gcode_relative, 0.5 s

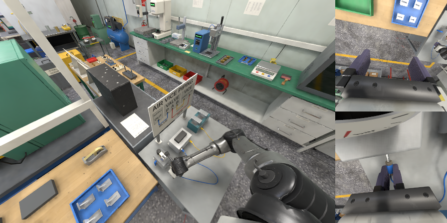R 302 -215 903, 15 0 -99, 0 -100 0, 13. L 403 331 1397, 0 0 -100, 0 -100 0, 94. Base. Camera 213 -56 1717, 44 -47 -77, -73 -69 0

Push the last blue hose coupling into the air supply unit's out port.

T1 G91 G1 X31.6 Y0.0 Z2.5 A0.0 B-0.2 C0.1 S0.2
M100 (base) -0.4 0.0 0.0
